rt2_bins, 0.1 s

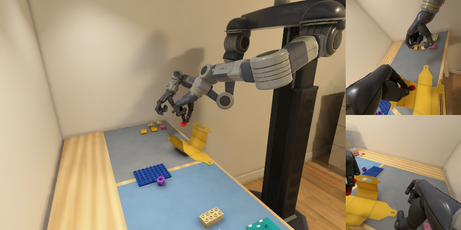R 462 -265 905, -1 50 -87, 100 2 0, 30, tips 16 16 107, 16 78 107, 7 44 74, -10 40 66, -21 39 59. L 444 -98 932, 0 0 -100, -77 64 0, 0, tips 15 -37 126, 17 -52 126, 6 -44 70, -10 -41 63, -22 -40 57. Base. Camera 824 698 1263, -35 -88 -33, -92 39 -5

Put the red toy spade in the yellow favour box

0 128 128 128 128 128 128 175 128 128 128 128 128 128 128 128 128 128 128 128 128 128 128 127 124 124 127 128 131 255 128 128 128 128 128 128 128 128 128 128 128 128 128 128 128 128 128 128
